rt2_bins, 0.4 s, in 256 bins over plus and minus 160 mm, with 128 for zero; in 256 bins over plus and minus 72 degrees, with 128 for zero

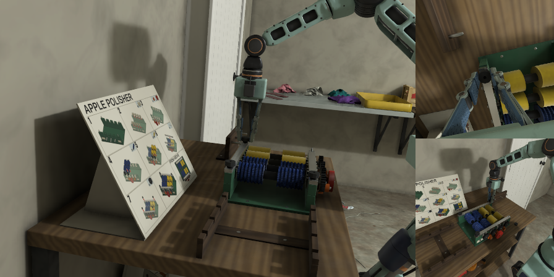R 580 -122 117, 0 0 -100, -100 0 0, 26. Base. Camera 473 1152 400, 17 -96 -23, -98 -20 7

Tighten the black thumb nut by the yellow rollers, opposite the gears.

0 128 128 129 128 128 41 222 128 128 128
